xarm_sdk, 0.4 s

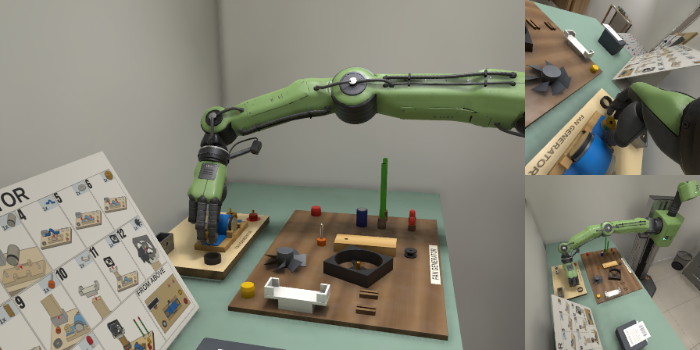R 342 -729 60, 4 -9 -99, 94 35 0, 33, tips 15 23 124, 24 70 126, 6 71 126, -10 40 66. Base. Camera 1083 -176 428, -83 -48 -27, -49 87 -3
arm.set_servo_cartesian([341.9, -729.3, 60.4, 179.8, 5.7, 110.6])
arm.set_gripper_position(288)
arm.move_thumb(14.7, 22.8, 124.1)
arm.move_index(24.2, 70.2, 125.7)
arm.move_middle(5.9, 70.5, 125.5)
arm.move_ring(-9.8, 40.1, 65.6)
base.move(0.0, 0.0, 0.0)

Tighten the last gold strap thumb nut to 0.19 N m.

arm.set_servo_cartesian([340.5, -728.4, 59.3, 179.8, 21.1, 136.0])
arm.set_gripper_position(290)
arm.move_thumb(14.8, 23.6, 124.2)
arm.move_index(24.2, 70.3, 125.7)
arm.move_middle(5.8, 70.1, 125.2)
arm.move_ring(-9.9, 40.5, 65.0)
base.move(0.1, 0.0, 0.0)
